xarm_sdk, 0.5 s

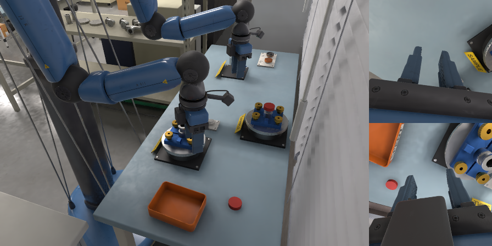R 454 -137 130, 0 0 -100, -61 79 0, 54. L 480 287 129, 0 0 -100, 64 -77 0, 31. Base. Camera 654 -668 643, -31 72 -62, 93 36 -4
right.set_servo_cartesian([454.4, -137.0, 129.6, 179.8, -0.1, -142.6])
right.set_gripper_position(486)
left.set_servo_cartesian([479.5, 287.1, 129.2, 179.8, -0.1, 39.7])
left.set_gripper_position(284)
base.move(0.0, 0.0, 0.0)

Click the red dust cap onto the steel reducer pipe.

right.set_servo_cartesian([564.5, -193.7, 76.3, 180.4, -0.2, -139.3])
left.set_servo_cartesian([479.3, 287.0, 129.3, 179.8, -0.1, 39.7])
